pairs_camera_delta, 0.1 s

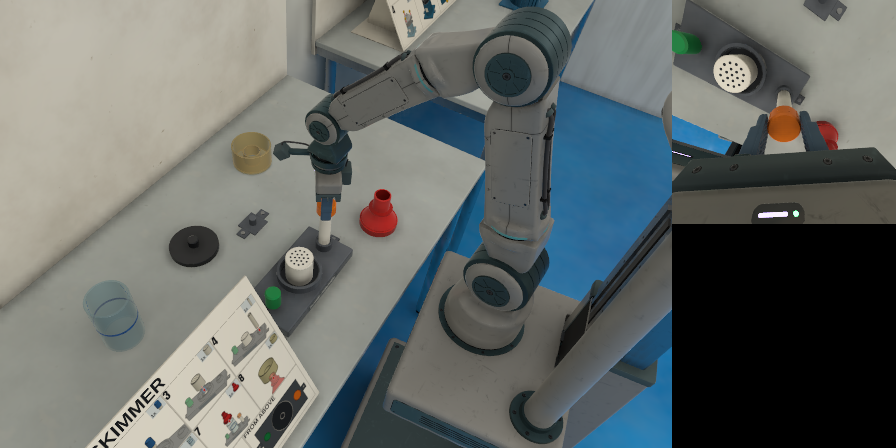R -22 -37 1097, -6 64 77, -5 -77 63, 39. Base. Camera 1739, 6 -64 -77

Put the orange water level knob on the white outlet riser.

position x=+0 y=+3 z=+5 grip=-10 | base forward=+0 left=+0 turn_left=+0.0
